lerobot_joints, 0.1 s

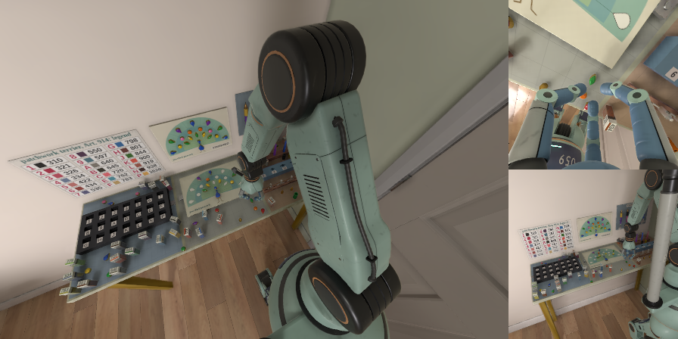R joints -6 27 128 -1 18 98, 361 42 858, 0 0 -100, -1 -100 0, 25, tips 0 -20 146, 18 10 147, -18 10 147. Torso joints 290. Base. Camera 38 179 1532, 54 -25 -81, -42 -91 0
{"j1.pos": -6.0, "j2.pos": 27.1, "j3.pos": 127.8, "j4.pos": -1.3, "j5.pos": 18.3, "j6.pos": 98.1, "grip.pos": 18, "thumb_x.pos": 0.0, "thumb_y.pos": -20.4, "thumb_z.pos": 146.4, "index_x.pos": 18.3, "index_y.pos": 10.4, "index_z.pos": 146.5, "middle_x.pos": -18.1, "middle_y.pos": 10.1, "middle_z.pos": 146.7, "t1.pos": 290.3, "forward.pos": 0.0, "left.pos": 0.0, "turn_left.pos": 0.0}

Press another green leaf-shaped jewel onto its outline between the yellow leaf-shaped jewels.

{"j1.pos": -6.1, "j2.pos": 27.1, "j3.pos": 127.8, "j4.pos": -1.5, "j5.pos": 18.4, "j6.pos": 98.3, "grip.pos": 18, "thumb_x.pos": 0.0, "thumb_y.pos": -20.5, "thumb_z.pos": 146.4, "index_x.pos": 18.4, "index_y.pos": 10.4, "index_z.pos": 146.5, "middle_x.pos": -18.2, "middle_y.pos": 10.1, "middle_z.pos": 146.6, "t1.pos": 290.3, "forward.pos": 0.1, "left.pos": 0.0, "turn_left.pos": 0.0}
